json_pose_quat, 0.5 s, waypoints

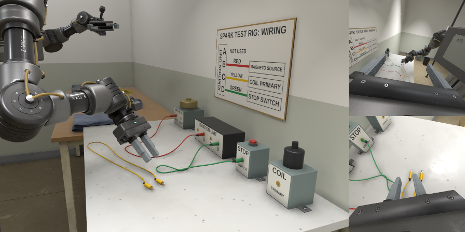R 283 -534 79, 19 -66 -73, -96 -28 0, 31. L 492 59 494, -33 -94 -9, -94 34 -5, 110. Base. Camera -163 -1102 383, 67 70 -25, 72 -69 0
{"right": {"position": [0.283, -0.534, 0.079], "rotation": [0.220, 0.744, -0.558, 0.295], "gripper": 0.031}, "left": {"position": [0.492, 0.059, 0.494], "rotation": [0.540, 0.411, -0.614, 0.402], "gripper": 0.110}, "base": [0.000, 0.000, 0.000]}

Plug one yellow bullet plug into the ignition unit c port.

{"right": {"position": [0.275, -0.530, 0.076], "rotation": [0.226, 0.735, -0.571, 0.286]}, "left": {"position": [0.494, 0.058, 0.493], "rotation": [0.540, 0.412, -0.614, 0.402]}}
